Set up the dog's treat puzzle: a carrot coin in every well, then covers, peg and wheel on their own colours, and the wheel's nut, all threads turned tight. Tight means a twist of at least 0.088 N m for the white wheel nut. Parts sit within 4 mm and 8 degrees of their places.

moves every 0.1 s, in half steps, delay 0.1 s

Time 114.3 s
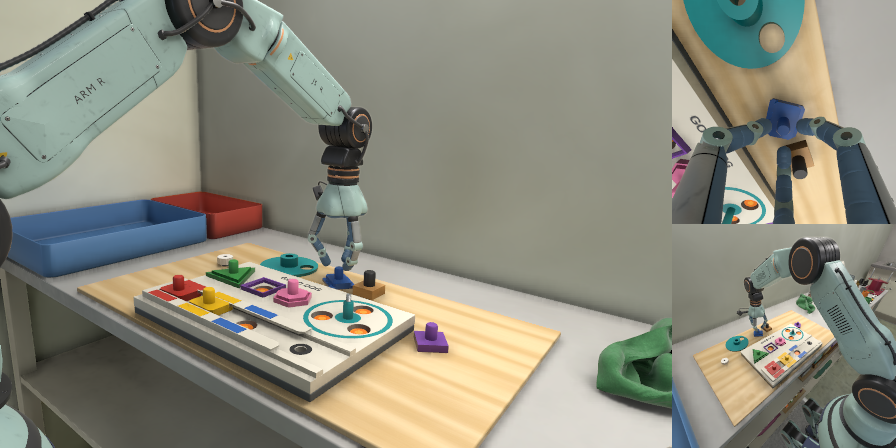C514 R506574474500600500600500503034t500475647i521513647m478513647e454472415

R500522500t500505500i495497500m505497500
R500512500t500505500i495497500m505497500
Rt500505500i495497500m505497500
Rt500505500i495497500m505497500
Rt500505500i495497500m505497500
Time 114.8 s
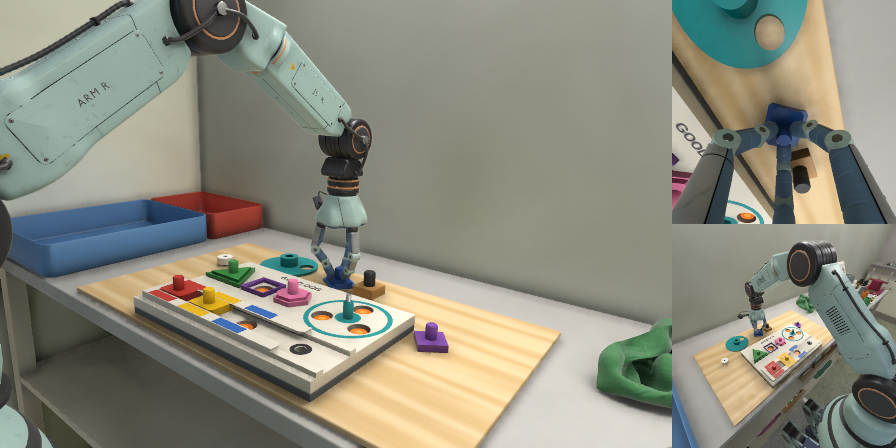C514 R506578474500600500600500503017t500484647i514508647m486508647e455474416

Rt500503499i496497498m504498498
Rt500507496i490494494m510494494
Rt500512493i484491490m516491490
Rt500513493i483490489m517491489
R500498500
R500484500500498500500m516491490
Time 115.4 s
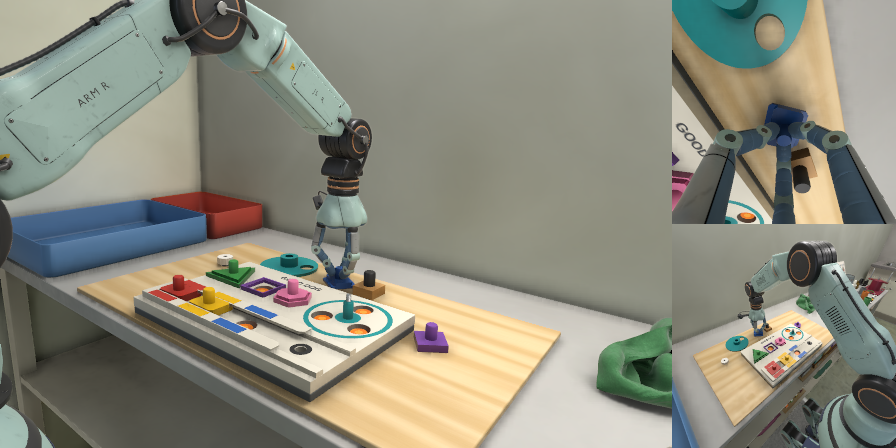C514 R506578474500600500600500503012t500486646i512507647m488507647e455474416

R500466496500494500500
R497446486500490500500
R496434470500486500500
R494438441500484500500
R492452417498484500500
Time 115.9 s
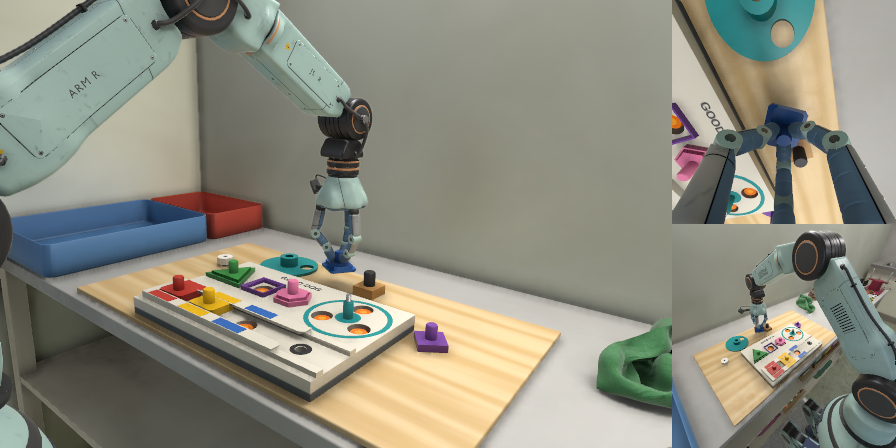C514 R505567471500600501599500510012t500486646i512507647m488507646e452467412

R489470403498484500500
R490486397500484500500
R490492395500484502500
R490494395498484502500
R488494395498484500500
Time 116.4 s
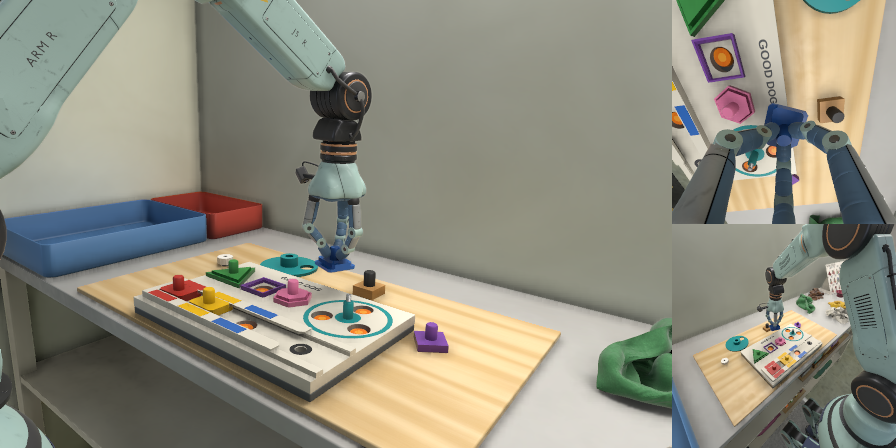C514 R503560445500600501597500525012t500486646i512507647m488507646e444453396

R488494397498484500500
R490494395498484500500
R490494395498484500500
R490494397500484500500
R489498399500484500500
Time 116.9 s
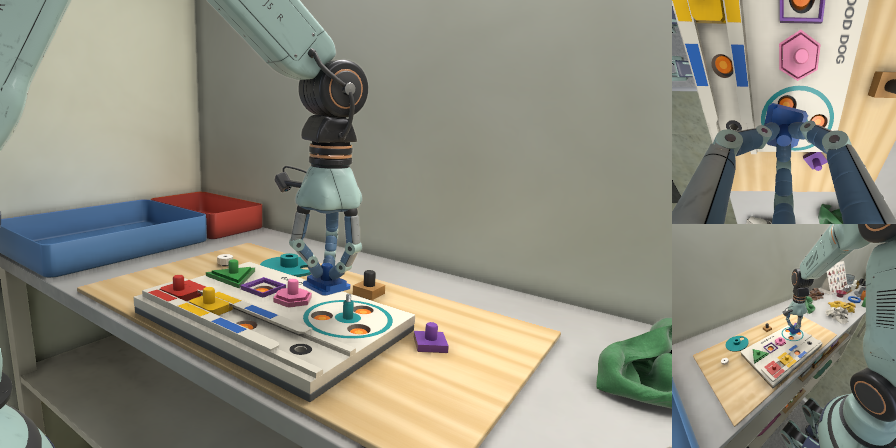C514 R500558416500600500592499540012t500486646i512507647m488507646e436445384

R491508405498484500500
R492520417498484500500
R494532441498484500500
R497540466498484500500
R499534484498488500500
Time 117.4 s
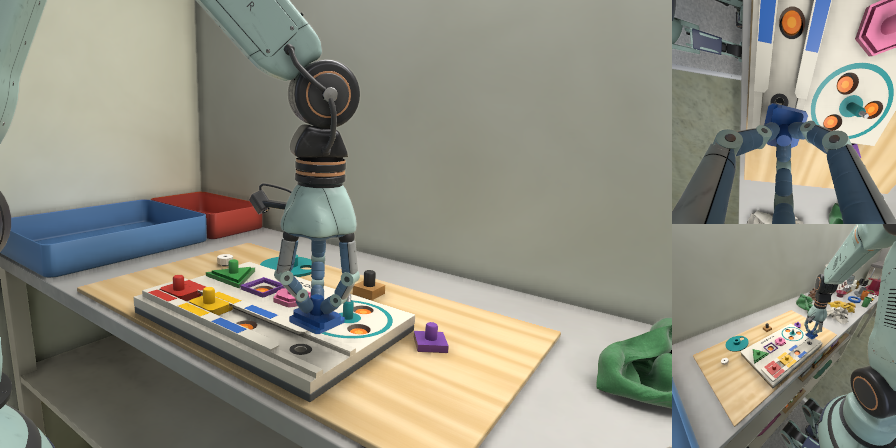C514 R497563392500600501584499555012t500486646i512507647m488507646e433442378

R500524494498492500500
R500512500
R500506502
hold
hold
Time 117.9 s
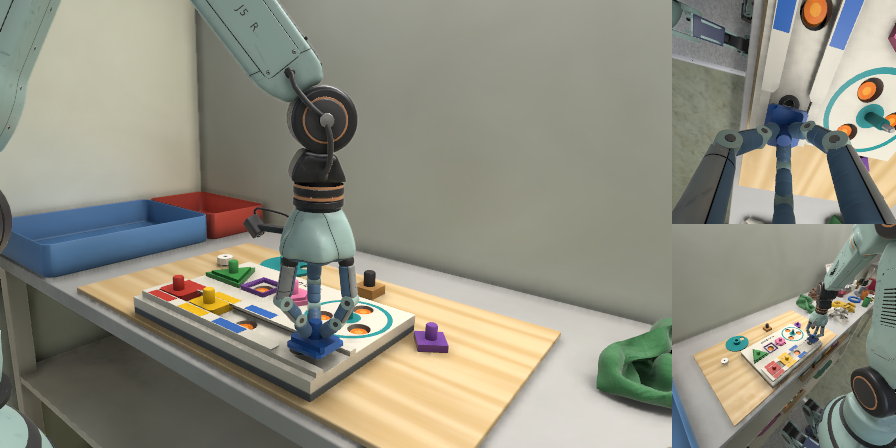C514 R497567391500600500581500559012t500486646i512507647m488507646e435443379

hold
R502506500502500502500
R504514500504498504500
R502516500
R500514500m516492491
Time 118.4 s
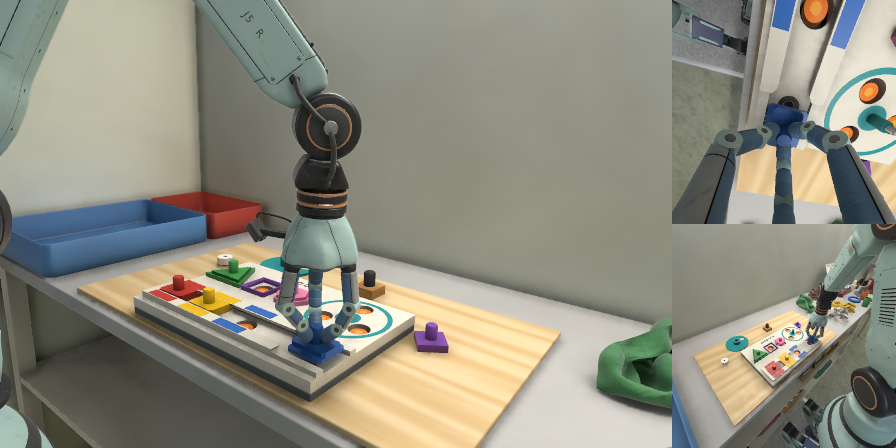C514 R497570391498600501580500559012t500486646i512507647m488507646e437444379

hold
hold
hold
R491500507
R481498515
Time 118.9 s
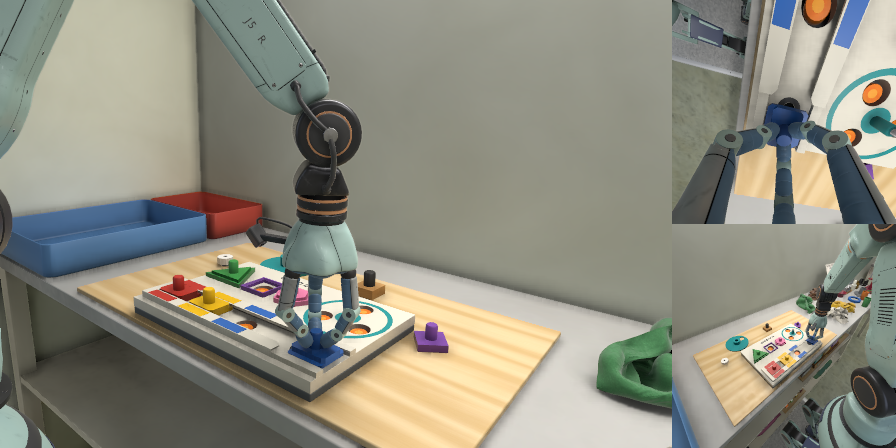C514 R497571391498600501580500559012t500486646i512507647m488507646e439445380

R470498524
R460500529500500502500
R449500538
R440500546
R440500550
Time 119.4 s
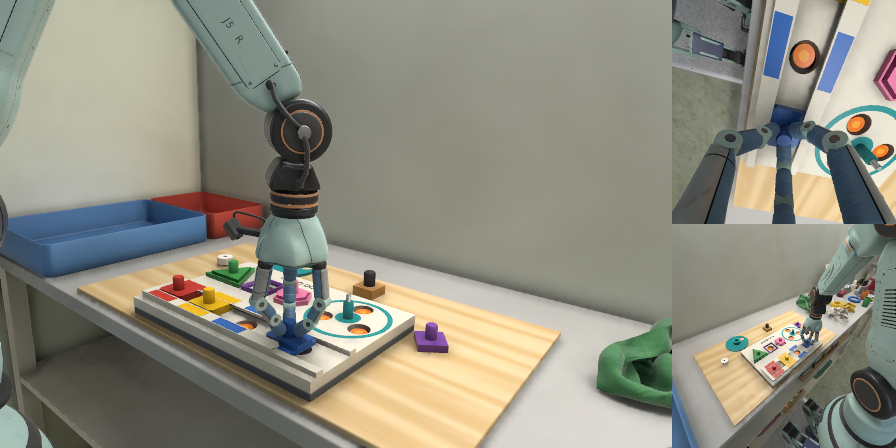C514 R486571400498600501580501560012t500486646i512507647m488507646e434443380

R442500546
R449500538
R460500531
R470500524
R479502516
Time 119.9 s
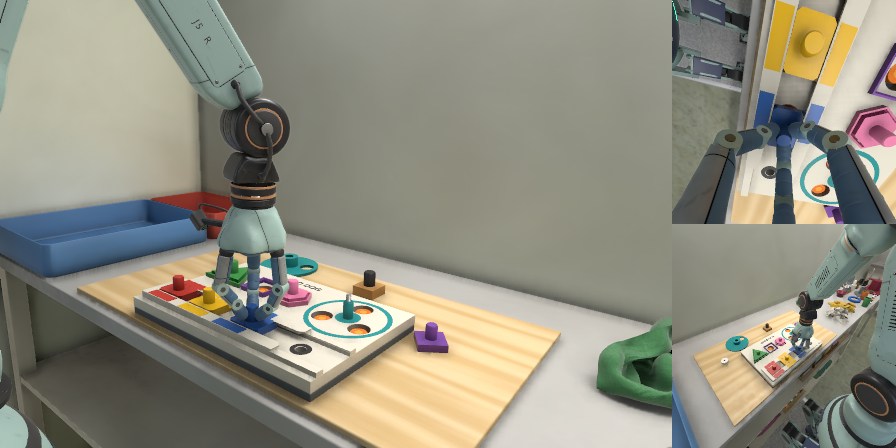C514 R473571411498600501580501560012t500486646i512507647m488507646e427441380

R489502507
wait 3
Rt500506497i491495495m508496496
Rt500501500i499500500m501500500
Rt500498500i502501500m498501500
Rt500496500i503502500m497502500
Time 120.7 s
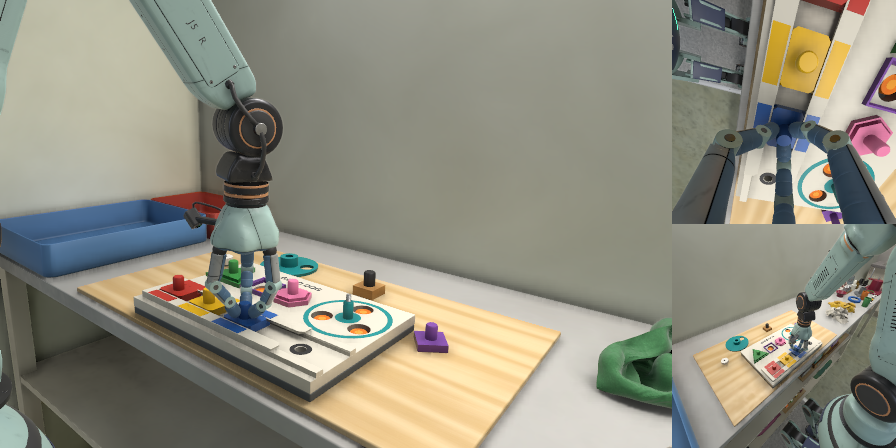C514 R471571412498600502580501560014t500485647i513508647m487507647e426441380

Rt500493499i506503499m494503499
Rt500494500i506503500m494503500
Rt500497500i504502500m496502500
Ri501501500
hold
hold
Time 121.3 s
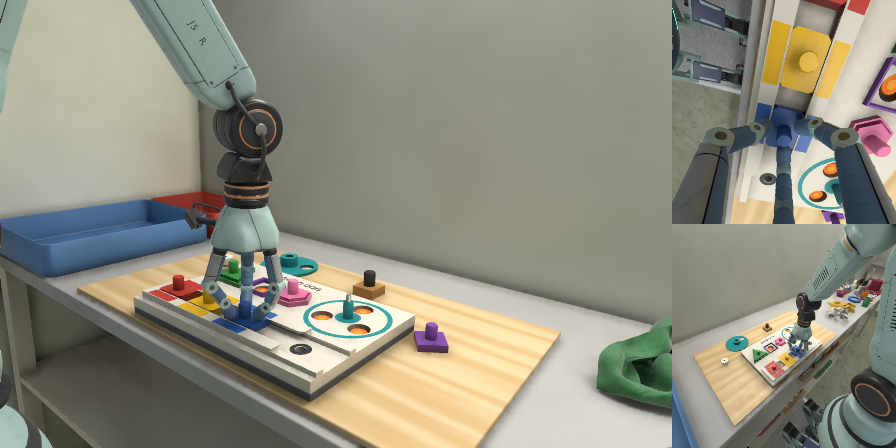C514 R471571412498600502580501560028t500478646i519511647m481511646e426441380

R500484500t500497500i503501500m498502500
R508468501
R534462502500502500500
R562466503498504500500i501501500
R588478504
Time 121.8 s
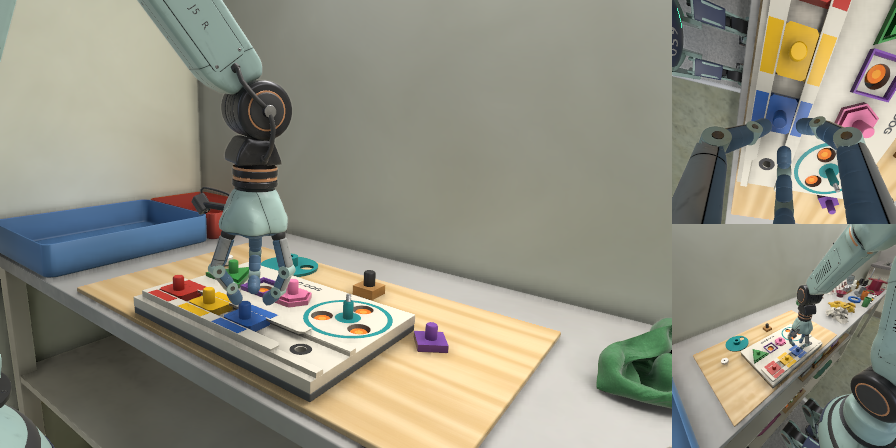C514 R476565412498600502581501559034t500475646i522512647m479512646e424440378

R600490505500502498500
R608498504500504498500
R608500504
R608500504500502498500
R606500504500502498500
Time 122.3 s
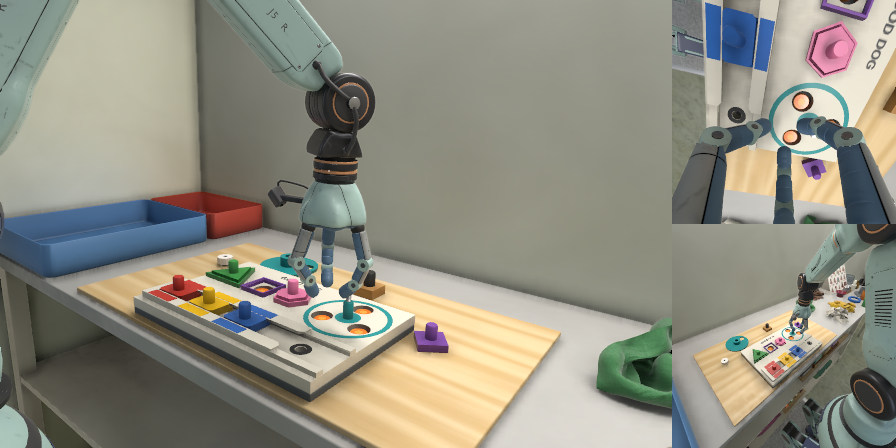C514 R504563413498600501582501557034t500475646i522513647m479513646e439446384

R606500502498504498500
R604502504
R596510503500502496500
R586518502500504496500
R562530503
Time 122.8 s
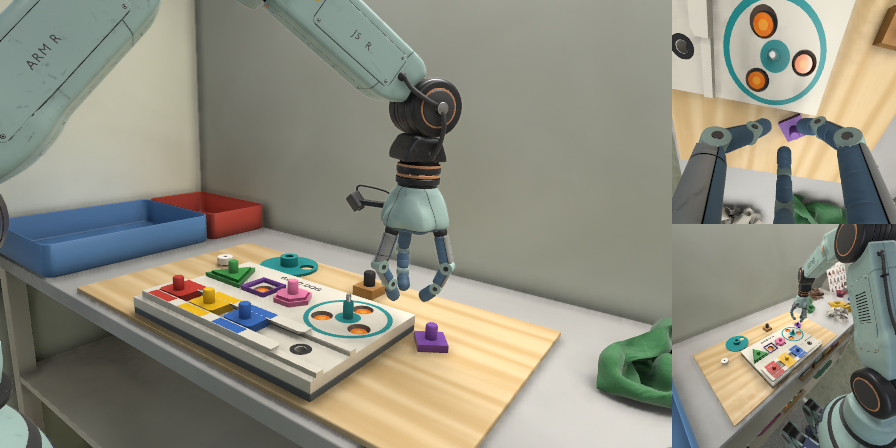C514 R531564413499600500584501554034t500475646i522513647m479513646e458457388

R540538503500502498500
R520532501500502498500
R508522501500502498500
R500512500
R500506500
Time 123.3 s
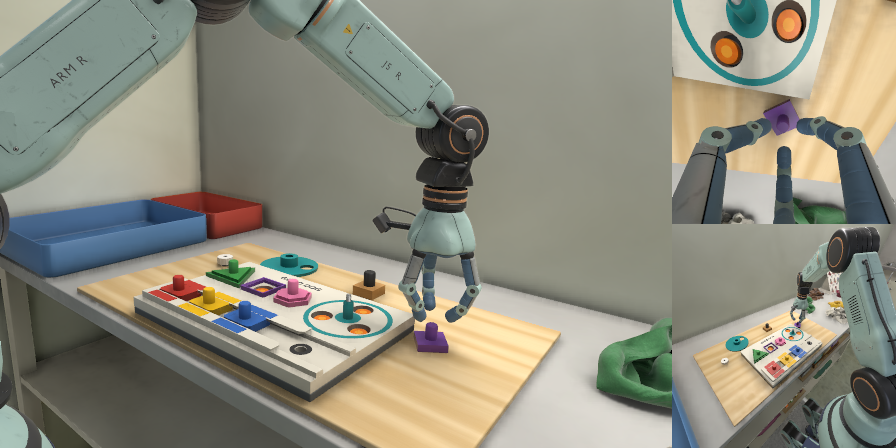C514 R539572414500600500585500552034t500475646i522513647m479513646e467466390

R500502500
hold
hold
R500512498
R502526496t500505500i496497500m504497500
R502530496
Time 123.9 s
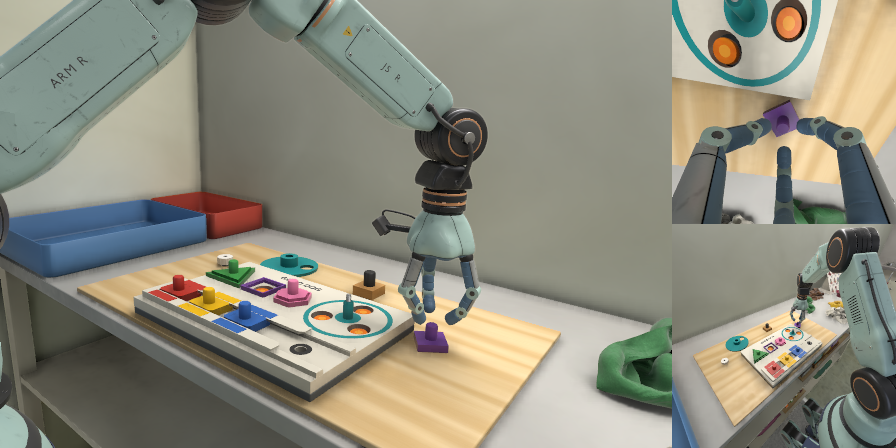C514 R539573414500600500585500553034t500475646i522513647m479513646e467466390

R500522498t500505500i496497500m504497500
R500512500t500505500i495498500m504498500
Rt500505500i495498500m504498500
Rt500505500i495498500m504498500
Rt500505500i495497500m504498500
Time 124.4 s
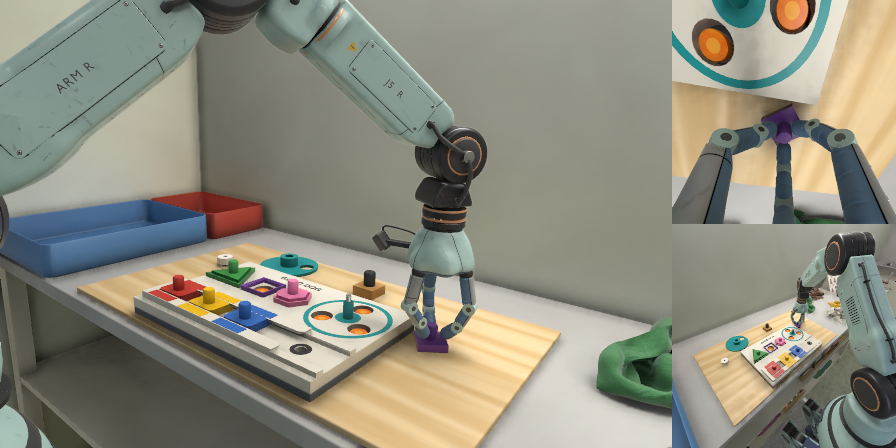C514 R539578413500600500585500553020t500483646i516509647m484509647e469468391

Rt500499500i500499500m504498500
Rm505497500
Rt500504498i495496497m503498498
Rt500511496i488493494m508496495
R500498500t500512495i485492492m511494493
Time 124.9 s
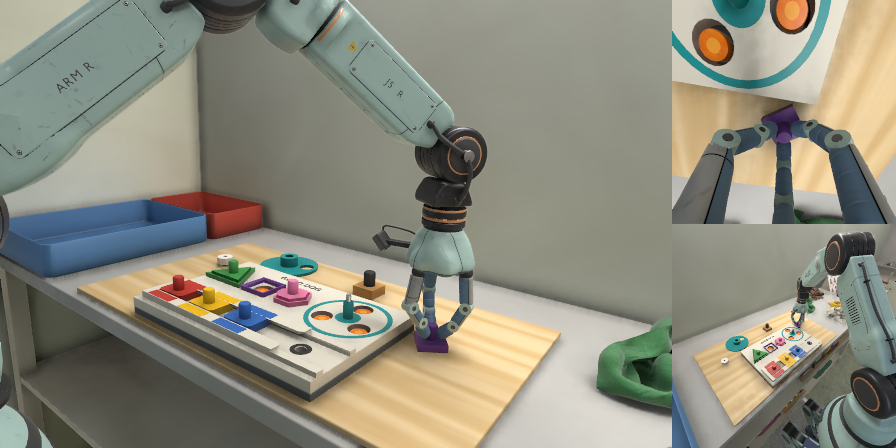C514 R539578413500600500585500553015t500483647i515508647m488506647e469468391

R500482500500496500500
R498462502500490500500i487491493
R490440505500480500500
R477426510500474500500
R452426523500472500500
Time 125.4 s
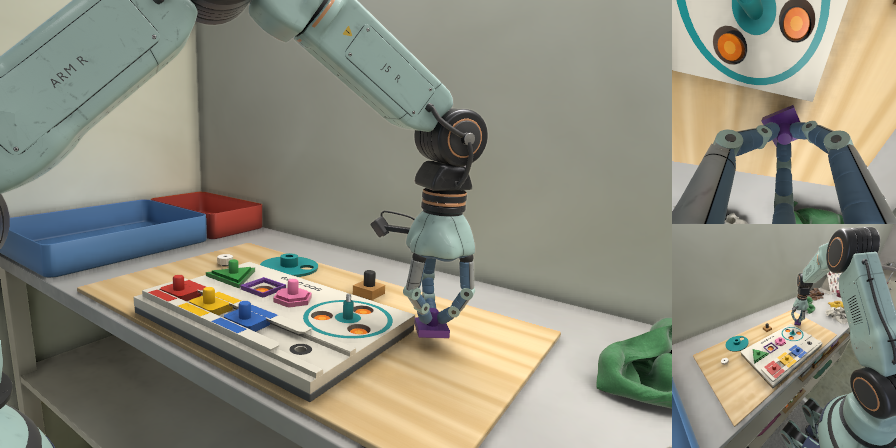C514 R538570414500600500581500559013t500486646i513509647m488507646e466465390

R429442535500470500500
R412466546500470500500
R404488549500470502500t500511495i486490492m513493493
R402500549500470502500t500512494i484489490m515493491
R402502549500472502500t500513493i482488489m516492490
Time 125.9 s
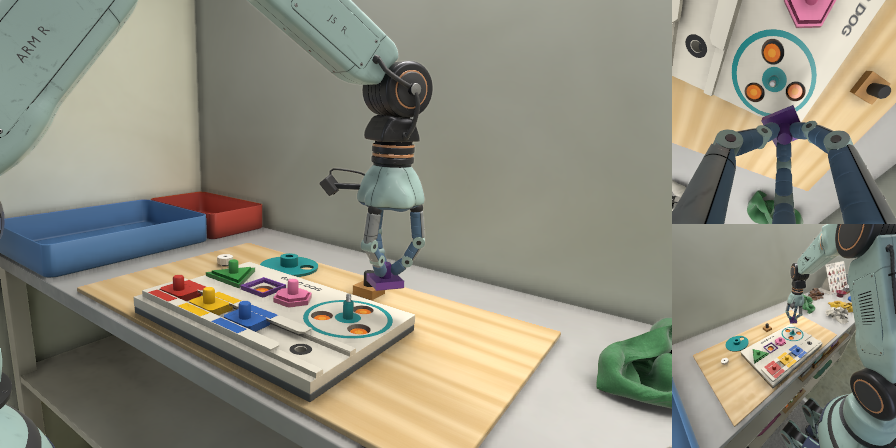C514 R519558424501600500561500579013t500486646i513509647m489506646e450453390

R402502549500472500500
R402502549500472500500m515492491
R402502549500472502500t500512494i484490490m514493492
R402504549500470502500t500513494i482489489m515492491
R411510544500470502500
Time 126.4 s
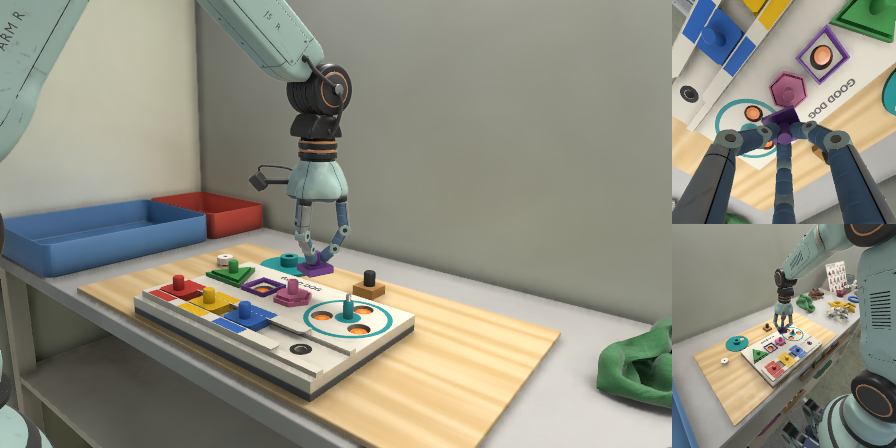C514 R492558437501600500538500592012t500486646i513508647m489507646e436447390

R419516540502472502500
R440528532502472502500
R458536521500472502500
R479532510500478500500t500511495i485490491m513494493
R494524504502484500500t500509496i487491493m510495495
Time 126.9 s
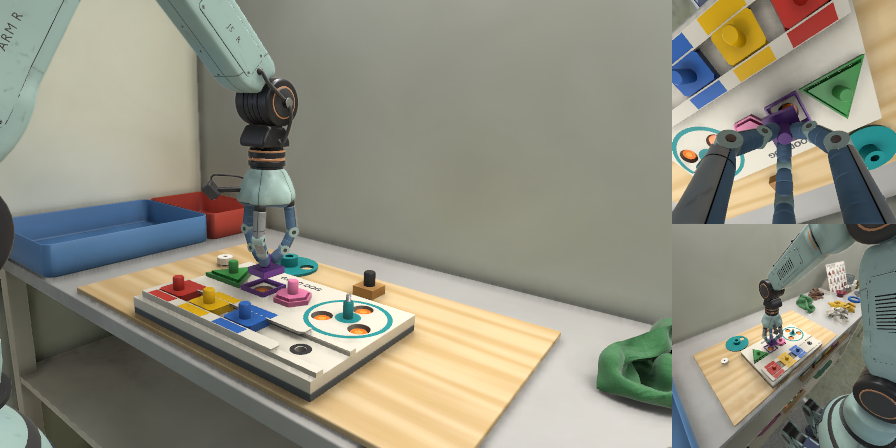C514 R473565447500600499510501600012t500486646i513509647m489507646e432447394

R500514500
hold
Rm511495494
R500500500
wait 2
R502506500498500504500
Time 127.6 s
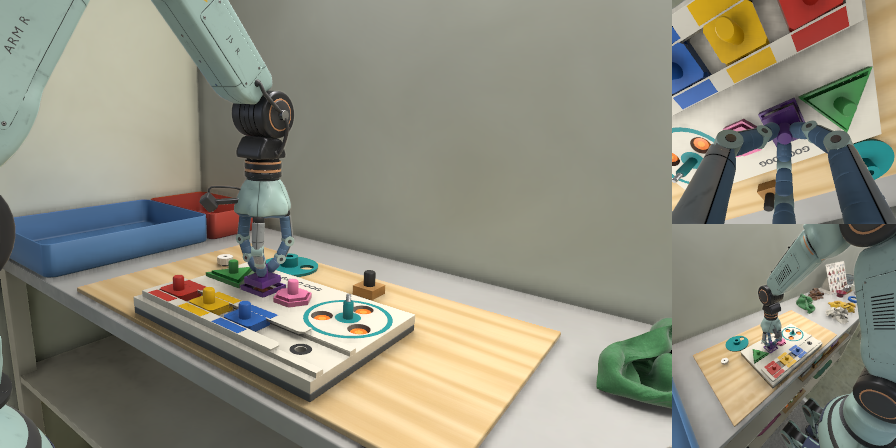C514 R473568447500600500505500600013t500486647i513509647m489507646e433447394

R502514502498500506500
R502516502
R502512500500500502500
hold
R500502500
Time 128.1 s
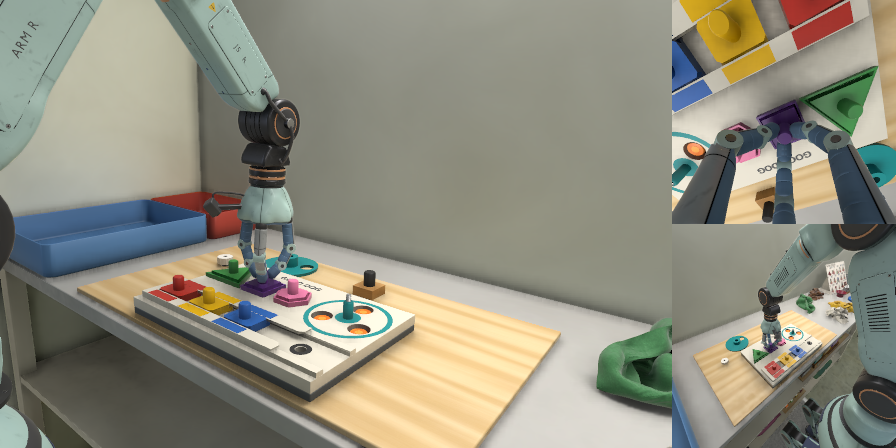C514 R473571447497600499505501600013t500486647i513509647m489507646e435449397

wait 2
Rt500505498i493495497m505498498
Rt500500499i499500500m501500500
Rt500498500i502501500m498501500
Rt500496500i503502500m496502500
Rt500493500i506503499m493504500
Ri505502499
Rt500497500i503501499m496502500
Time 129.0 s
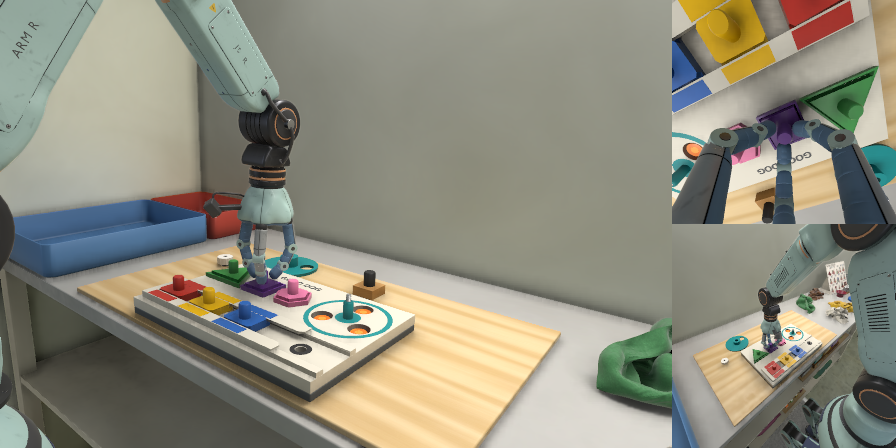C514 R473571448497600499505501600024t500480647i518511647m484510647e435449397

Ri501500500
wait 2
R502484500t500497500i502501500m497502500
R510468503
R537468511500502500500m498501500
R566478523500504498500
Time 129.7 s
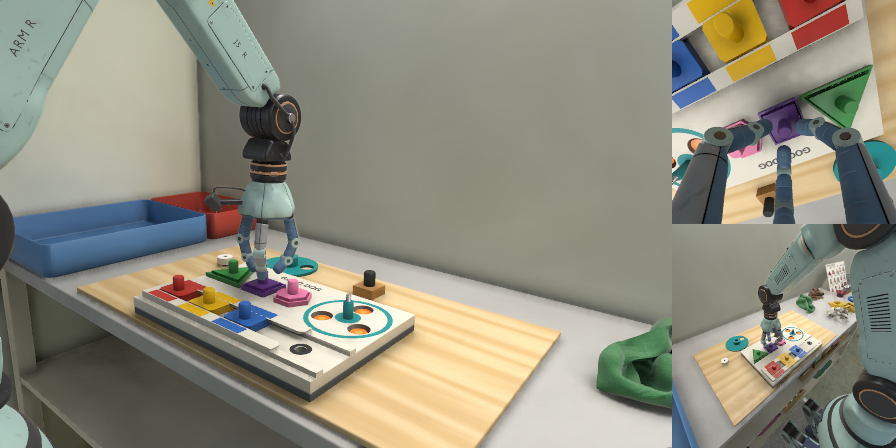C514 R474568448497600499505501600032t500476647i521512647m479512646e434448396

R588490531500504498500
R598496533500504498500
R602498534500506498500
R602500534500506498500
R596504531
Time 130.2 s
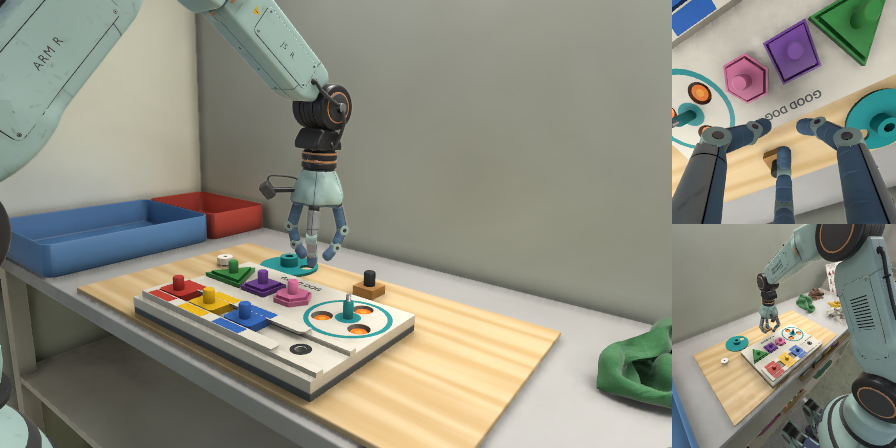C514 R497564455498600499509501600034t500475647i521513647m479512647e445457402

R586506528502504496500
R570512523502506496500
R553516518
R531520510500504498500
R514518505
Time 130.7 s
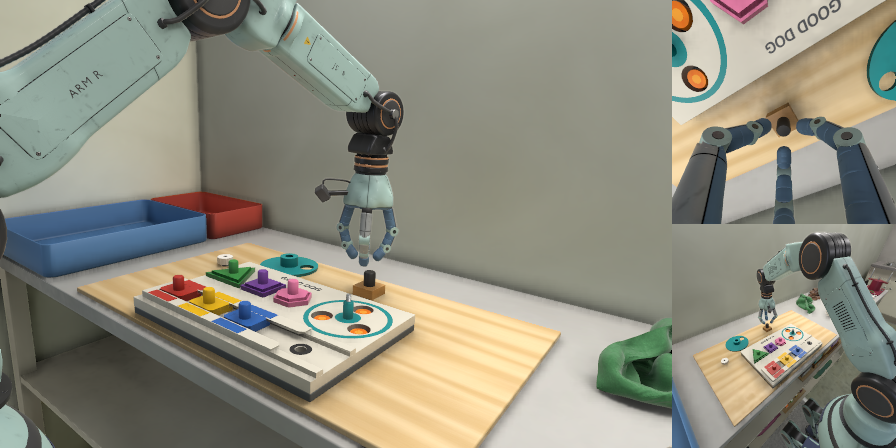C514 R518567462499600500513501599034t500475647i521513647m479512647e458470409

R502510500
R500506500
hold
hold
hold
